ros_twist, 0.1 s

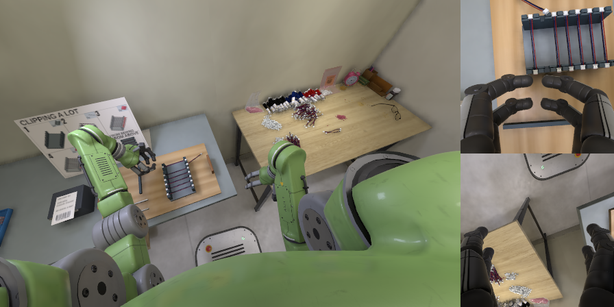R 284 -218 122, 10 -3 -99, 29 96 0, 126, tips 18 -79 144, 18 79 144, -18 79 144, -18 -78 144. L 507 241 99, 2 -41 -91, -100 0 -2, 11, tips 18 13 131, 18 -14 130, -18 -14 130, -18 13 131. Base. Camera 99 -16 720, 51 -14 -85, -25 -97 0

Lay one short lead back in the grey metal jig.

right_twist: {linear: {x: 0.000, y: 0.000, z: 0.000}, angular: {x: 0.00, y: 0.00, z: 0.00}}
right_gripper: {position: 0.126}
right_thumb: {thumb_x: 0.000, thumb_y: 0.000, thumb_z: 0.000}
right_index: {index_x: 0.000, index_y: 0.000, index_z: 0.000}
right_middle: {middle_x: 0.000, middle_y: 0.000, middle_z: 0.000}
right_ring: {ring_x: 0.000, ring_y: 0.000, ring_z: 0.000}
left_twist: {linear: {x: 0.000, y: -0.030, z: 0.005}, angular: {x: 0.19, y: -0.16, z: -0.64}}
left_gripper: {position: 0.011}
left_thumb: {thumb_x: 0.000, thumb_y: 0.000, thumb_z: 0.000}
left_index: {index_x: 0.000, index_y: 0.000, index_z: 0.000}
left_middle: {middle_x: 0.000, middle_y: 0.000, middle_z: 0.000}
left_ring: {ring_x: 0.000, ring_y: 0.000, ring_z: 0.000}
cmd_vel: {linear: {x: 0.000, y: 0.000}, angular: {z: 0.00}}
